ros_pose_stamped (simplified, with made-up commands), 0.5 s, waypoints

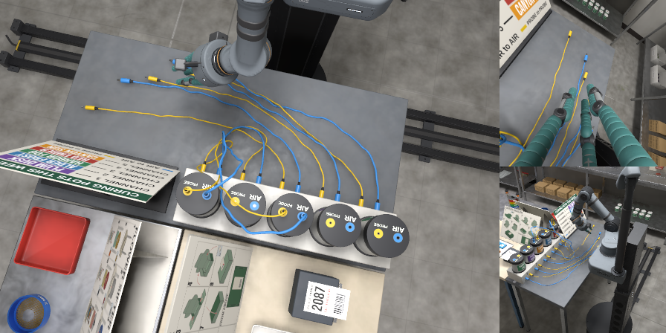R 371 -305 172, -10 -63 -77, -36 -70 62, 26. Base. Camera 769 -69 1058, -20 -1 -98, -19 98 3
pose: {position: {x: 0.3715, y: -0.3049, z: 0.1718}, orientation: {x: 0.921, y: -0.190, z: 0.013, w: 0.340}}
gripper: {position: 0.0263}
base: {forward: 0.0000, left: 0.0000, turn_left: 0.000}

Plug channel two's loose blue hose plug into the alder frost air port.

pose: {position: {x: 0.2828, y: -0.3309, z: 0.0431}, orientation: {x: 0.865, y: -0.054, z: -0.030, w: 0.498}}
base: {forward: 0.0000, left: -0.0001, turn_left: 0.000}
